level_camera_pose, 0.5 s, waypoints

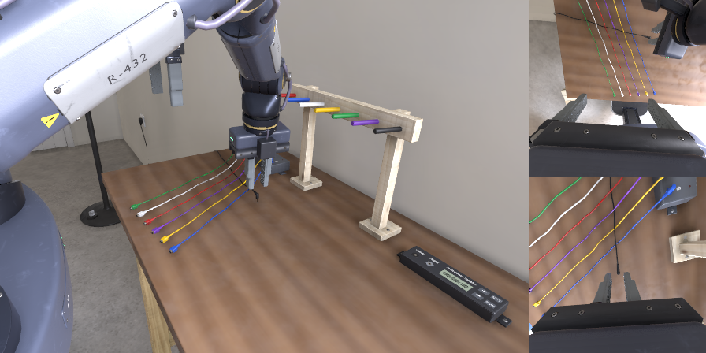R -9 315 635, -4 99 12, 92 -2 40, 22. L -183 138 645, 0 100 0, 52 0 -85, 110. Camera 1190, 1 43 90, 100 -2 0
R498579409496599512592498540022 L454535411500600500552500415110

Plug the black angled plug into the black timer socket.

R498586410496599512591499541022
